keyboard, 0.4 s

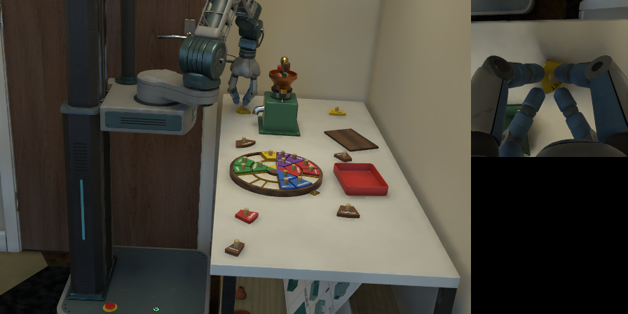R 65 729 2199, -6 100 3, 72 2 69, 23, tips 0 -21 157, 21 0 157, 0 21 157, -22 0 157. Base. Camera 783, 2 40 92, 100 -6 0

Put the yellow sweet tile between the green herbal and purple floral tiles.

> d3 f5 w4
